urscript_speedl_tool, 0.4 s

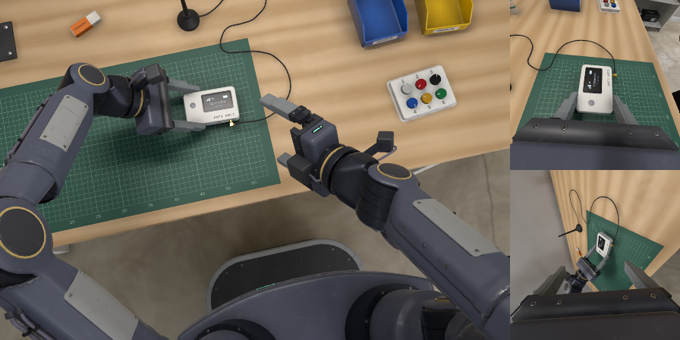R 38 759 180, -58 62 53, 25 75 -61, 110. L -112 904 261, 71 70 8, 17 -5 -98, 64. Camera 931, 0 99 16, 100 0 0

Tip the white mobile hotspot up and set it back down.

speedl(in_tool([0.000, 0.000, -0.001, 0.00, 0.00, 0.00]), a=5) # right
rq_move(0) # right
speedl(in_tool([-0.016, -0.002, 0.013, 0.05, 0.00, 0.08]), a=5) # left
rq_move(129) # left
